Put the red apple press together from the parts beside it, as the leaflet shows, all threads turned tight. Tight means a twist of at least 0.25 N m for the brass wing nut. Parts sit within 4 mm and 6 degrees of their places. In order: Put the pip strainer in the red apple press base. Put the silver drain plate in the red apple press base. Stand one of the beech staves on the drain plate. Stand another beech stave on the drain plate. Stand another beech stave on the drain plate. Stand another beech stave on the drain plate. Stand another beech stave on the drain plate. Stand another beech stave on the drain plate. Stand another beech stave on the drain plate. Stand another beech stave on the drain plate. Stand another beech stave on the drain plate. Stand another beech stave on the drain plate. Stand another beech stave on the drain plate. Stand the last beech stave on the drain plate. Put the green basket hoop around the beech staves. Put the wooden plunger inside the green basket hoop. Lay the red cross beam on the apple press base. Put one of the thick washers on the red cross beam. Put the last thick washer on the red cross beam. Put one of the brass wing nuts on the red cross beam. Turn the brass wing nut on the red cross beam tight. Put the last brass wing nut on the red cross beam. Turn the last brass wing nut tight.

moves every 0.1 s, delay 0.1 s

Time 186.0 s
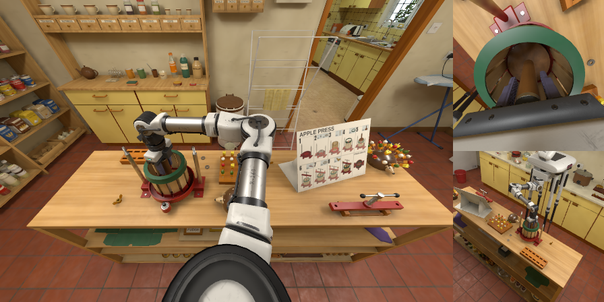C544 R436630359500600500528500596050e523565335 E500544

hold
R500495500
R500487500
R501475500
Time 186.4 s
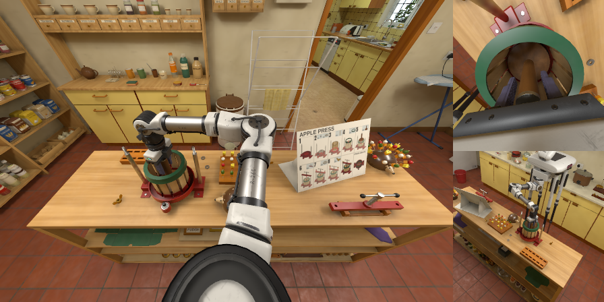C544 R436628359500600500528500596050e523564335 E500544

R501464500
R500458500
R500456500
R510461495500499499500
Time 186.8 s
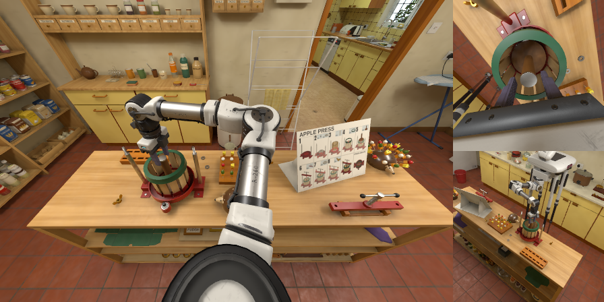C544 R436610359500600500528500596050e523556333 E500544

R529471484500497499500
R545481476500496500494e544495483
R551490473500495500500e551501479
R553499472499495500500e553503474
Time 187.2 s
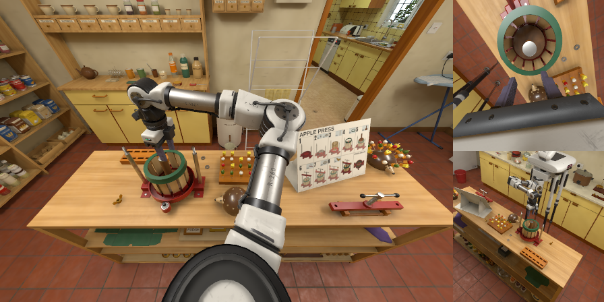C544 R452601350500600501522499597050e539552326 E500544

R554504470499495500500e553506470
R557505470499494500500
R558506472499494500500
R559507476499494499500
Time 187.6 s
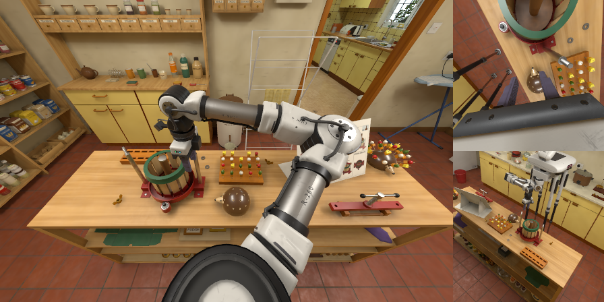C544 R477603338499600500514500599044e562556311 E500544

R560507479500494499500
R561507482500495500500e544516443
R562507486499495500500e538505436
R563506489499494500500e531508436
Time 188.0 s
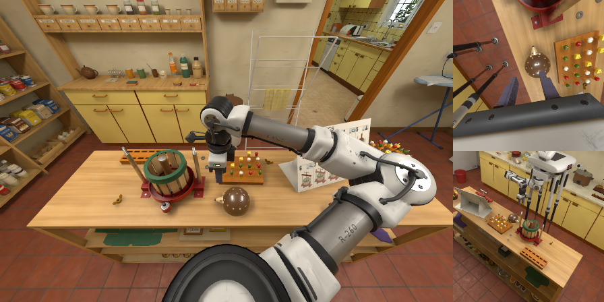C544 R503605330499600500506500600044e581561286 E500544

R562506491500494499500e525504434
R562507494500494499500e517502438
R563506496500494499500e512508444
R563506498500494500500e506501448
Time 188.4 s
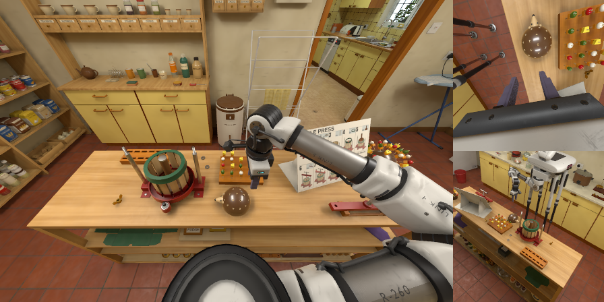C544 R531608326500600500497500600044e590565259 E500544

R563506500500494500500e502499456
R563505501500495499500
R563506502500495499500
R563506503500494499500
